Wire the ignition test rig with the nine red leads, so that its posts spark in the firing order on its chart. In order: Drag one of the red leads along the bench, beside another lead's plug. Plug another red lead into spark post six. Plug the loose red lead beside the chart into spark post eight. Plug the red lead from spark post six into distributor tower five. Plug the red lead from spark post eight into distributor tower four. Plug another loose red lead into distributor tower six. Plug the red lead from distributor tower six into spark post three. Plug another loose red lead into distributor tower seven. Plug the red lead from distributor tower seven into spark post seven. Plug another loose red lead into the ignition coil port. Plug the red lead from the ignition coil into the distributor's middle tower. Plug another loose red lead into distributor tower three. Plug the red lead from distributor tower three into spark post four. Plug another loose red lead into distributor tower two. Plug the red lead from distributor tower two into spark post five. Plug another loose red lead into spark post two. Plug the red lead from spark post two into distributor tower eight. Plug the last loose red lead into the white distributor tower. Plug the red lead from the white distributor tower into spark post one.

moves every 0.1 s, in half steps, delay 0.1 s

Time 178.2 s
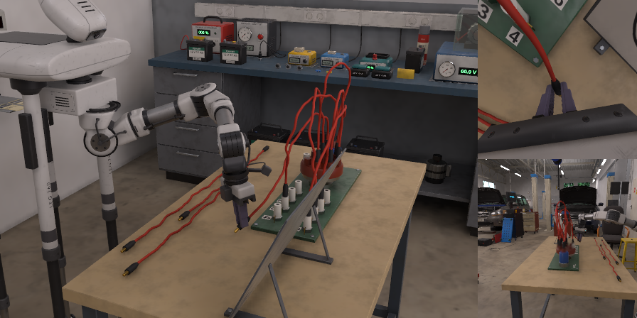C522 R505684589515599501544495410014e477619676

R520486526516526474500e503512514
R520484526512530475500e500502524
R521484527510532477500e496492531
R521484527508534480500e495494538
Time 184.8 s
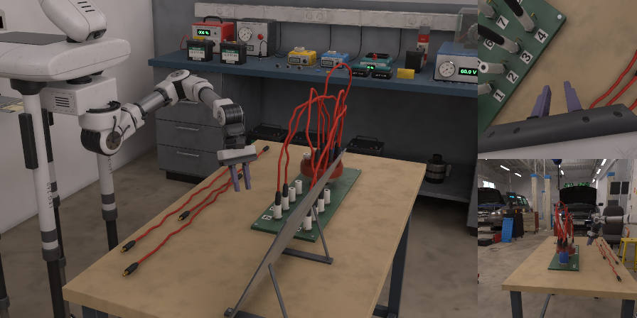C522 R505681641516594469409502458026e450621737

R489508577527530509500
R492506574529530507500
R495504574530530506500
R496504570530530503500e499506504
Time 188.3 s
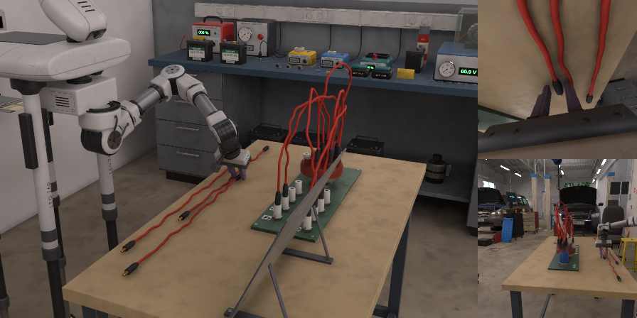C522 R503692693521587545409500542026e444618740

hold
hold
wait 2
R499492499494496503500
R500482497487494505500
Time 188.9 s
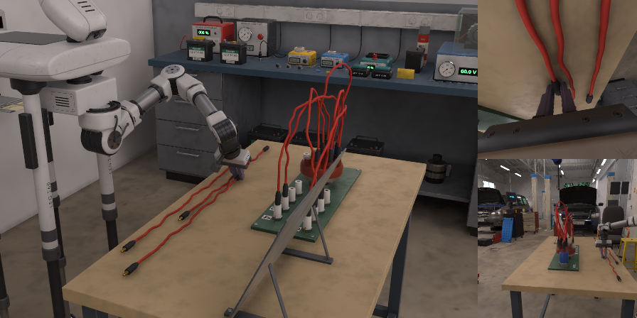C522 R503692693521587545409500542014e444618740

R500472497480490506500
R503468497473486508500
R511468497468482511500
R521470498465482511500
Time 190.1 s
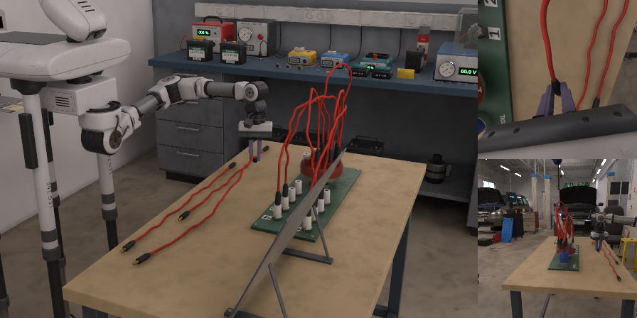C522 R517675693501599486400502506014e440629747

R552470494469472498500
R552470494470472497500
R552470494470472494500
R552470494471470493500
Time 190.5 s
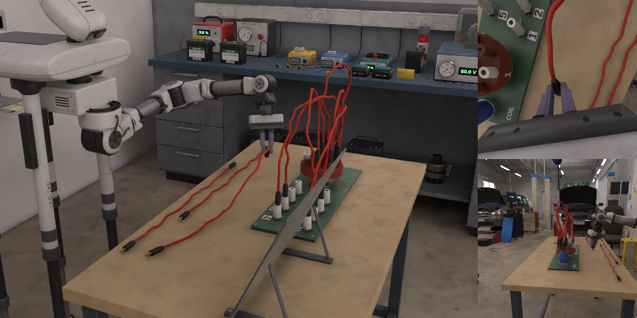C522 R528669692506594466401502486014e443633747

R552472491470470491500
R553474489471470490500
R552476491472470486500
R552478491474468484500
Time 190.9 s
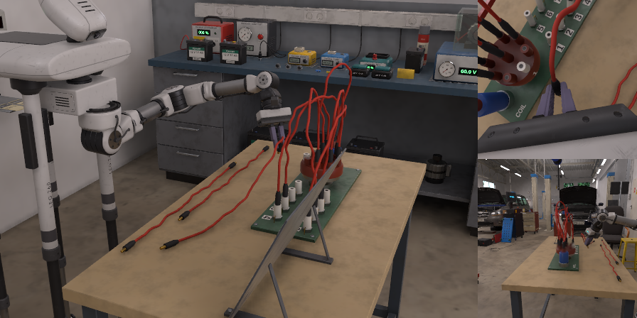C522 R538664690520585451406503466014e444637747

R552480491474468484500
R552480491475470485500
R551480492475470485500
R551478492475470483500
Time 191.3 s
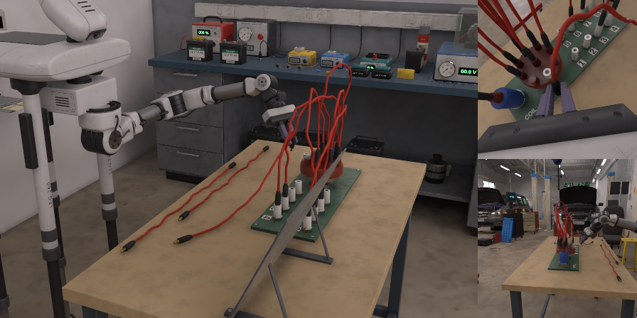C522 R549659689540572444416504446014e443642748

R551480492475470483500
R549480491477470484500
R546484494478474488500
R542486495483478489500
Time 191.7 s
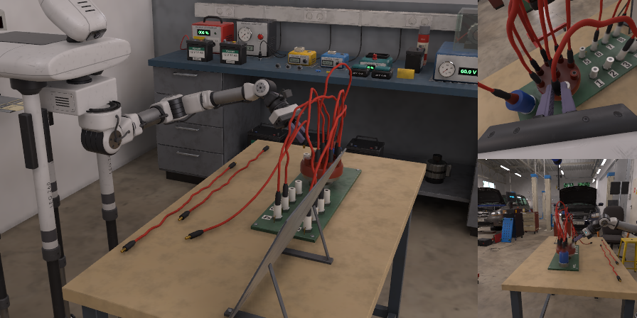C522 R559655687559558443429502429014e442646749

R535492497488484492500
R525496496491490495500
R513498498
R504498498499498499500
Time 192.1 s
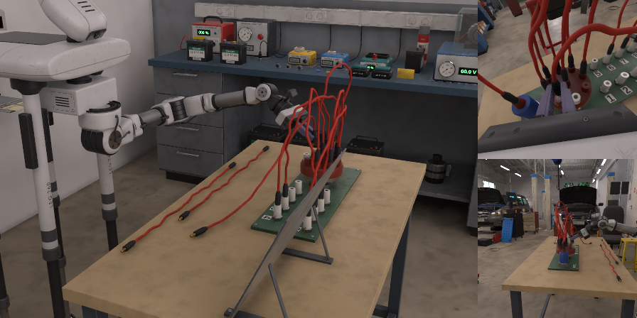C522 R565654687567550445437500423014e443647748

R500498500
hold
hold
hold
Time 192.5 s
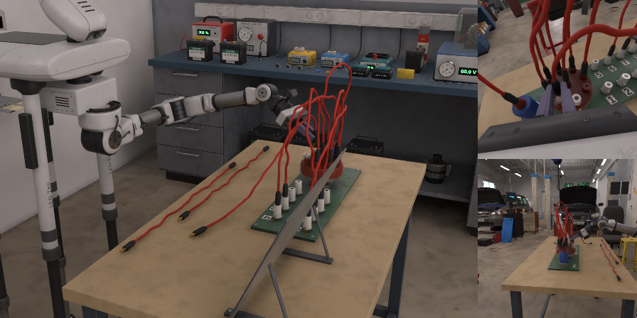C522 R565654687567550445437500422014e444647748

R500500500
hold
hold
hold
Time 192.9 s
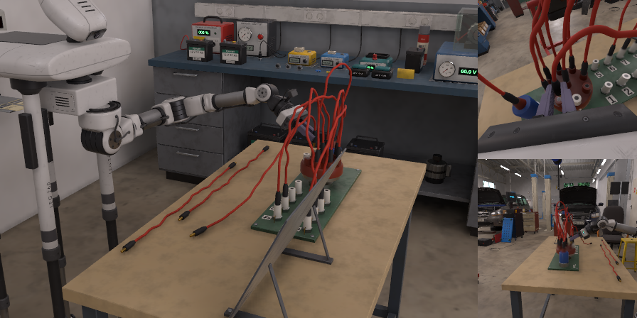C522 R565654687567550445437500422014e444647748

hold
hold
hold
hold
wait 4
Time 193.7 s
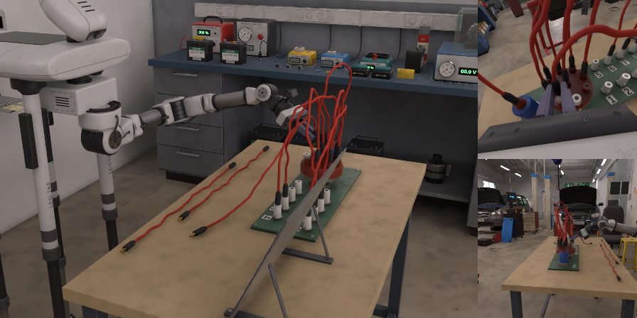C522 R565654687567550445437500422014e444647748

hold
hold
hold
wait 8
R503512506497500500500
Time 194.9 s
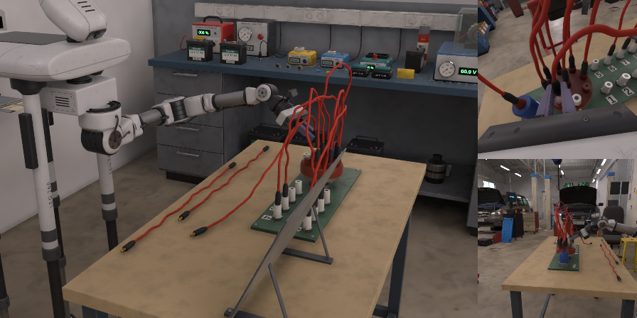C522 R565654687567550445437500422014e444647748

R506524508494500500500
R506528508
R502522504
R499518501499500499500
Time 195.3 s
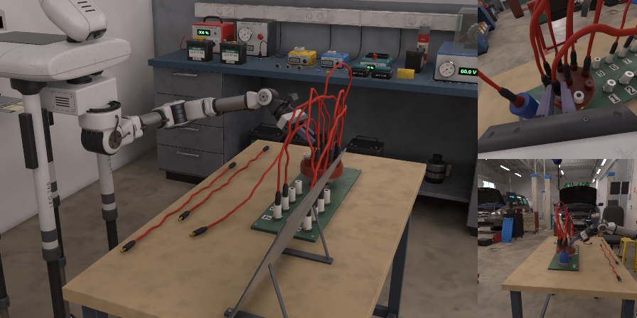C522 R566658688567549444437498422014e444651748

R500520500
R500522500
R500526500
R500526500
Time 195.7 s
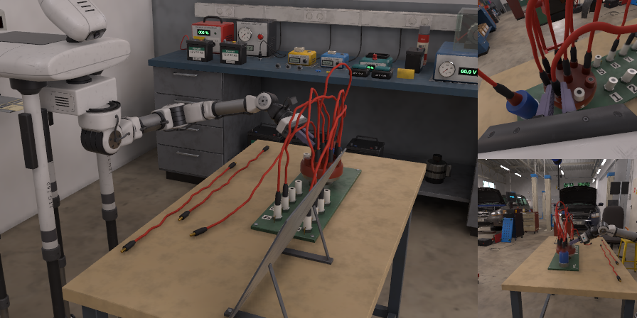C522 R566661688568547444437498422014e443653748

R501528499
R501530499
R501524499503500506500
R501508499
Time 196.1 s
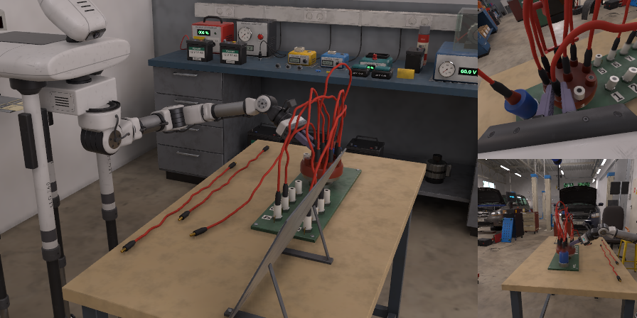C522 R566662688569546444437498422014e442655748

R501498499
R501496499
R500494500
hold
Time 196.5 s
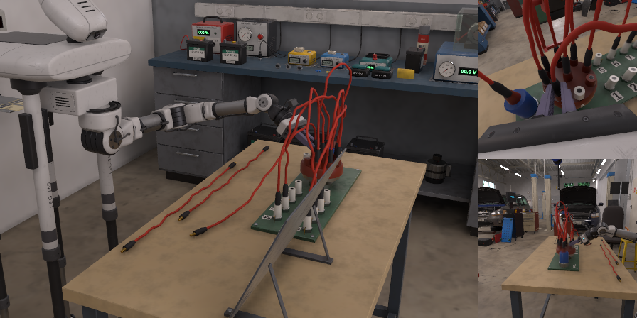C522 R566662688567549444437498422014e443654748

hold
hold
hold
R500498500500500500500
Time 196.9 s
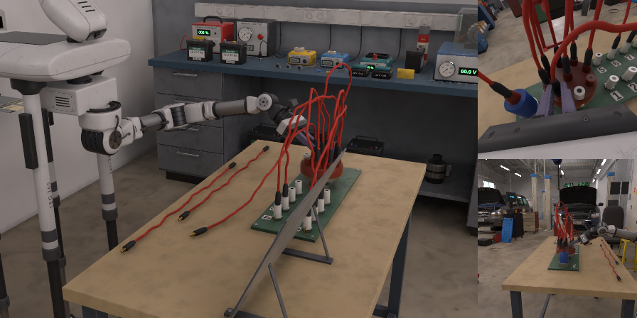C522 R566662688567549444437498422014e443653748

hold
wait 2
R500498500499500499513
hold
hold
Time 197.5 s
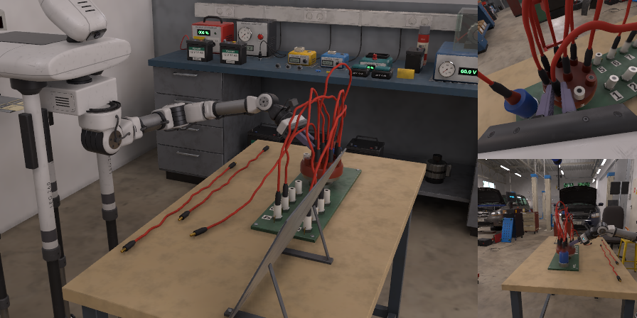C522 R566662688567549444437498422014e443653748

hold
hold
hold
hold
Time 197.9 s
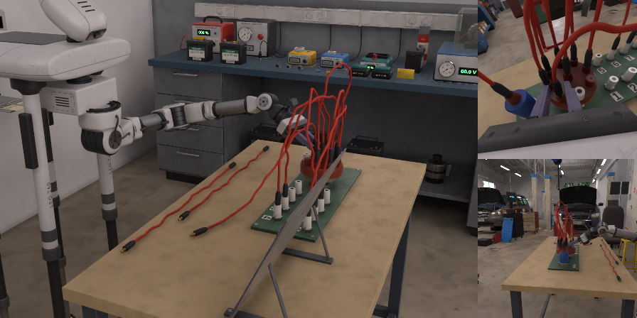C522 R566662688567549444437498422027e443653748

R485492511503496503500
R471484520506492508500
R457482517508488515500
R449490505512484522500
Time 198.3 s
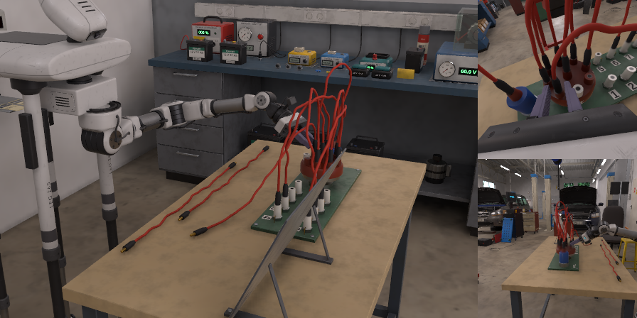C522 R564660690568551447439498421027e441650750

R446502485515480528500
R446512470517478529500
R446516461518476530500
R445516460517476532500
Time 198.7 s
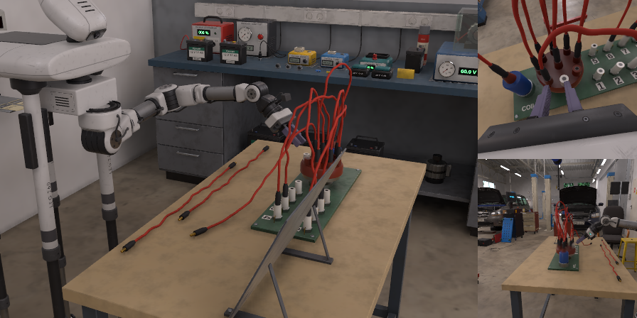C522 R553660688563566460450496414027e436635751

R442514457517476532500
R440516453514478532500e524448465
R437514445514478532500e534474466
R432514438513478533500e545496466
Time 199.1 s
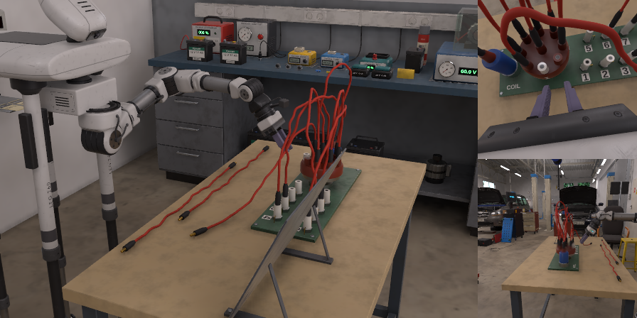C522 R542663679552582478465496406027e439620745

R426512432511478535500e548494460
R422512428509478535500e553504457
R419512423507478534500e552500453
R419514417506478535500e552494447
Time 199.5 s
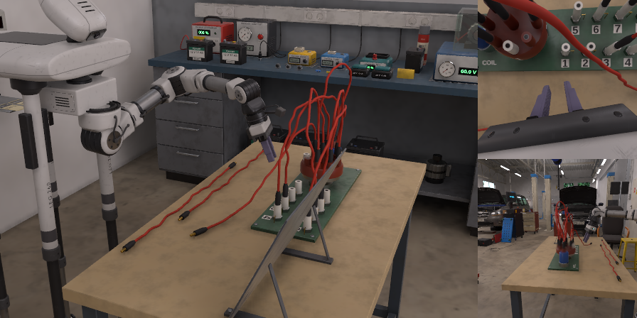C522 R528666665534594490481497402027e448619738

R417512413506478535500e556506442
R417512413504478534500e556514442
R417514413501478534500
R420514413500476533500
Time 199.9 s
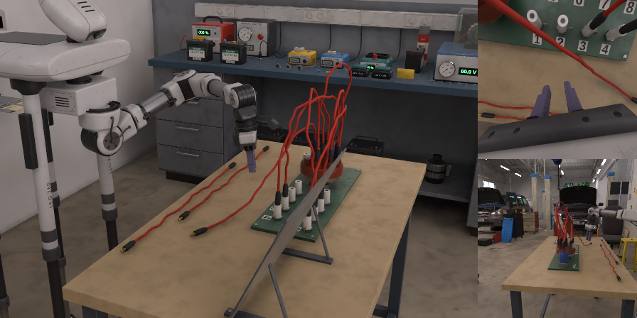C522 R511668648512599497497497400027e459620727

R423516413498474531500
R430518414497472530500
R438520416494470530500
R446522420493468526500
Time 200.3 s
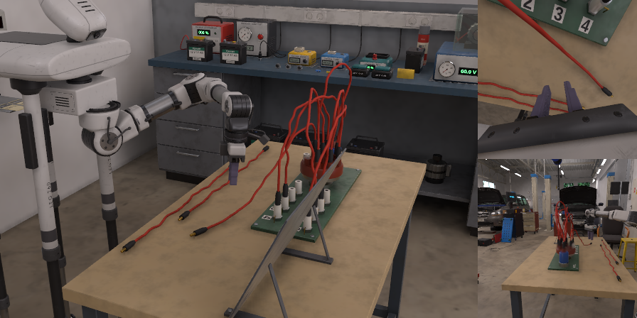C522 R496672630491599496515498401027e466620715

R454524425491468524500
R460526428491466522500
R464526429490466520500
R467526432490466520500
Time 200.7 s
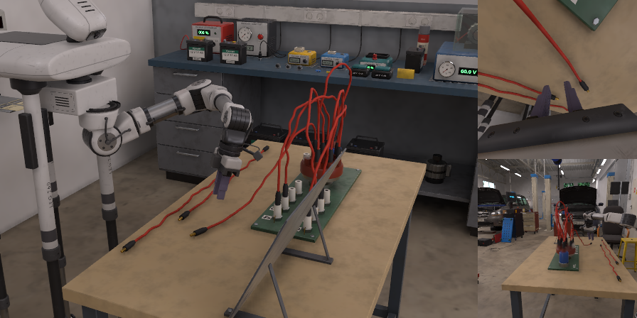C522 R486676615475596487537497407027e472624708

R470524438490466520500
R476520443491466519500
R480516454491470516500e508528494
R486512465493476513500
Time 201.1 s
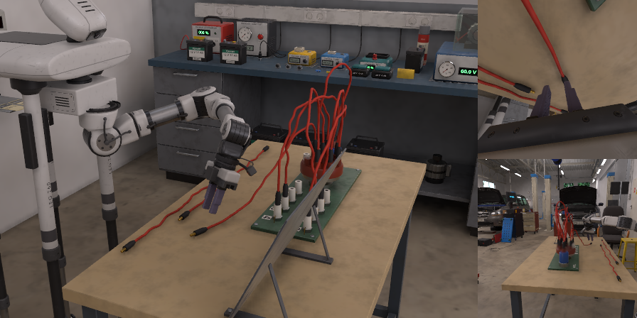C522 R481681602467591474558498419027e475629704

R490508475495482509500
R496504483497488506500
R498502493497494503500
hold
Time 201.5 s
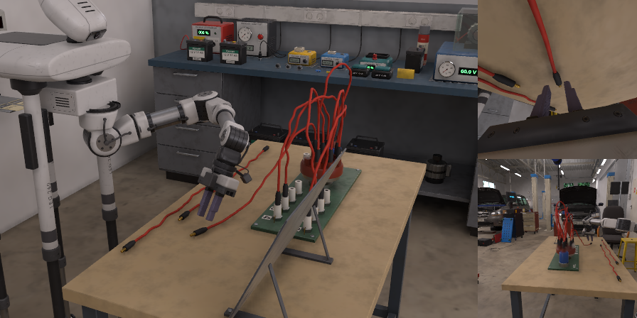C522 R478683596464587466569500428027e475632703

hold
hold
hold
R493516493
R485530489
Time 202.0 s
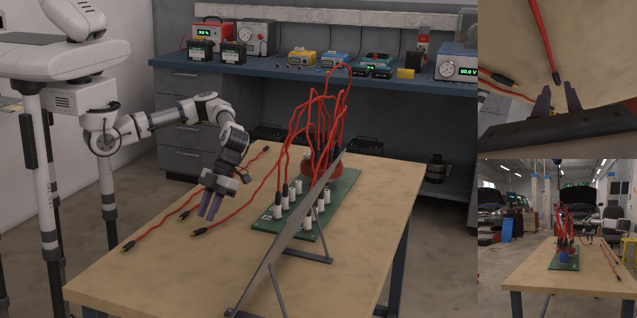C522 R478683596464587465570500428027e475632703

R482538487
R485534489
R488528489
R493522493
